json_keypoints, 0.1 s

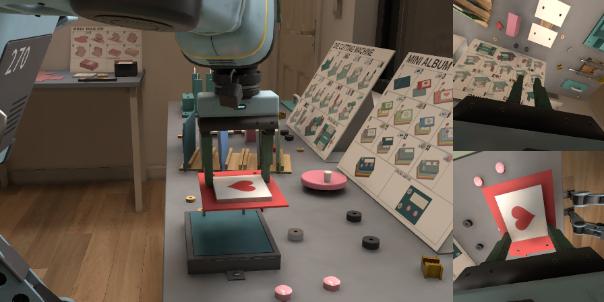R 439 -169 117, 1 0 -100, -100 -1 -1, 73. L 634 534 333, 17 2 -99, -10 100 0, 22. Base. Camera 351 -842 348, 10 96 -27, 99 -11 0
{"right": {"points": [437.9, -168.9, 237.5, 485.6, -169.0, 118.0, 392.8, -169.5, 117.0]}, "left": {"points": [613.7, 531.7, 451.8, 631.8, 555.0, 333.6, 635.9, 513.4, 333.4]}, "base": [0.0, 0.0, 0.000]}

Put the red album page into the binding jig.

{"right": {"points": [433.6, -157.9, 234.0, 475.8, -157.9, 114.2, 393.0, -158.5, 113.7]}, "left": {"points": [613.5, 531.4, 451.8, 631.7, 554.6, 333.6, 635.7, 513.0, 333.5]}, "base": [0.0, 0.1, 0.000]}
